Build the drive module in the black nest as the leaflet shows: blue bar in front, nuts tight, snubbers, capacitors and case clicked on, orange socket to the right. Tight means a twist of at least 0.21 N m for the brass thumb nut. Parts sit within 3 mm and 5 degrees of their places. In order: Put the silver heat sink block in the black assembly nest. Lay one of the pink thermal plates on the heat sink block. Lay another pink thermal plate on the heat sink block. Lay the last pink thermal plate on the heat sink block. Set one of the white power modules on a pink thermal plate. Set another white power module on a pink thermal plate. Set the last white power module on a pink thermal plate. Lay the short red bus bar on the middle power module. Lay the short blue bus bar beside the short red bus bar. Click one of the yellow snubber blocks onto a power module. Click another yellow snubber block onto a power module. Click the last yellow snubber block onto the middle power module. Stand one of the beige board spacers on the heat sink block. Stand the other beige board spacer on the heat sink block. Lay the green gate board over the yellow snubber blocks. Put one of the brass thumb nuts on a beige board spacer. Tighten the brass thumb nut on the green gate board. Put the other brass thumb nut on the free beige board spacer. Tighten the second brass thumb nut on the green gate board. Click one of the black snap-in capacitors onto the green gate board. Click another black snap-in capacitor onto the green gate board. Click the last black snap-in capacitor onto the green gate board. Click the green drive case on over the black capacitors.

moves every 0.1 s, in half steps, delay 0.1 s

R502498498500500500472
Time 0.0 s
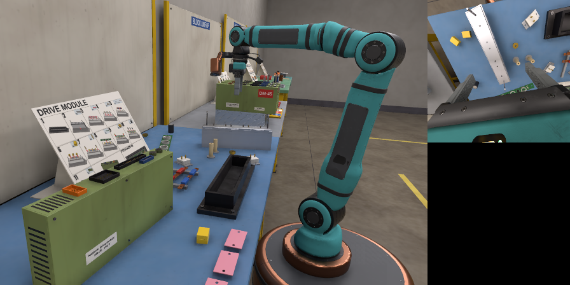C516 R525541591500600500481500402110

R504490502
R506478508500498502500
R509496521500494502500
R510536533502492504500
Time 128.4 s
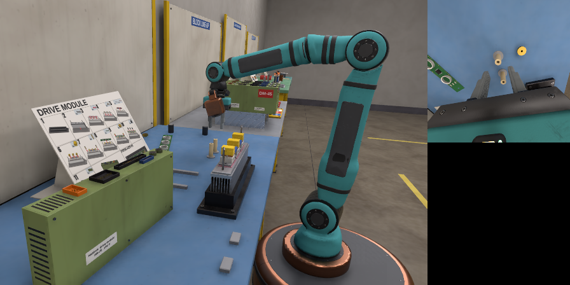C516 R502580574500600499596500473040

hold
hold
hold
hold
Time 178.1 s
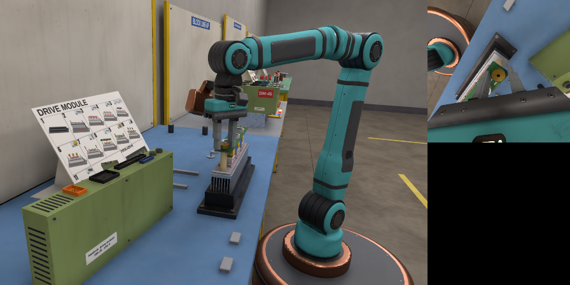C516 R505560449500600500433500426037

R502498502500350500500
R502498500500352500500
R502498502500350500500
R502498500500352500500
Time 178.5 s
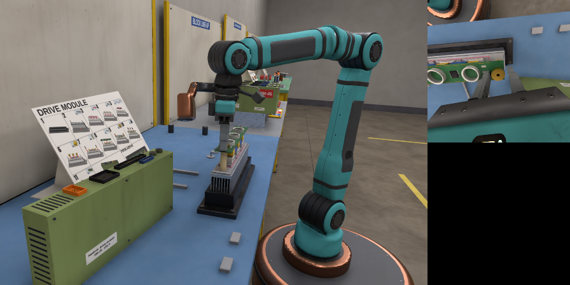C516 R505560449500600501509501400037

R502498502500352500500
R502496502500352500500
R502496502500350500500
R502496502500350500500
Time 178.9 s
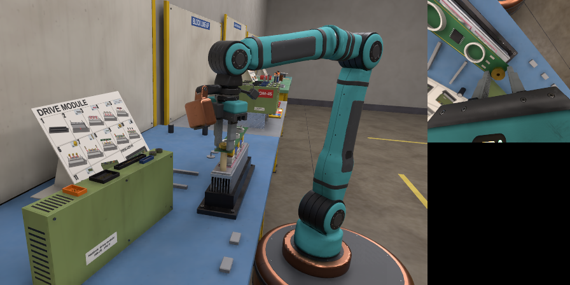C516 R505560449499600501580501440037

R502498500500350498500
R502498500500352498500
R502498500500352498500
R502498502500352500500
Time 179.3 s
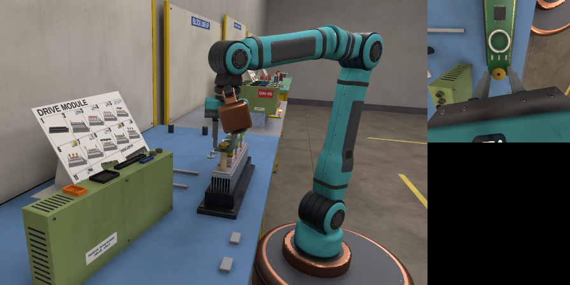C516 R505560449500600500598500519037

R502498502500352500500
R502498502500350500500
R502498500502350500500
R502498500502350500500
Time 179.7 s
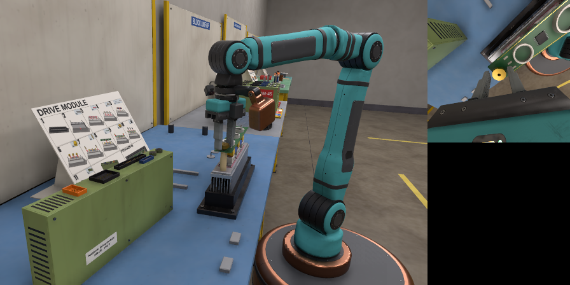C516 R505560449499600500552500585037

R504498500502352500500
R502498500502356500500
R502498500500394500500
R502498500500438500500
